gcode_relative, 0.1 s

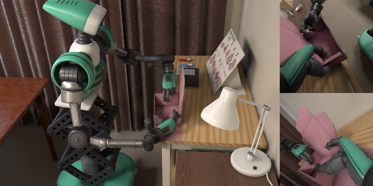R 461 -86 862, -16 98 -7, 97 17 18, 61, tips 29 14 124, 23 90 126, 10 90 126, -10 40 65, -21 40 59. L 447 113 844, -2 11 -99, -11 99 11, 21, tips 15 -38 123, 23 -74 125, 7 -74 124, -10 -41 61, -22 -40 55. Base. Camera 559 -1391 1798, -15 84 -52, 99 14 -5

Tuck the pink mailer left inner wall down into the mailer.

T1 G91 G1 X0.0 Y0.0 Z0.0 A0.0 B0.0 C0.0 S71.0
T2 G91 G1 X0.0 Y0.0 Z0.0 A-0.6 B-0.3 C0.5 S3.1
T2 M100 (thumb) 0.1 -1.2 -0.1
T2 M100 (middle) -1.0 0.8 -0.1
